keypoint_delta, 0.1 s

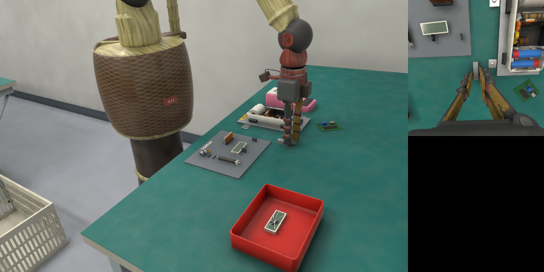R 205 451 787, -1 100 0, 55 0 83, 19. Base. Camera 482, -4 48 88, 100 9 0

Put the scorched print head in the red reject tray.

R500476500500500501500500501 B500500500
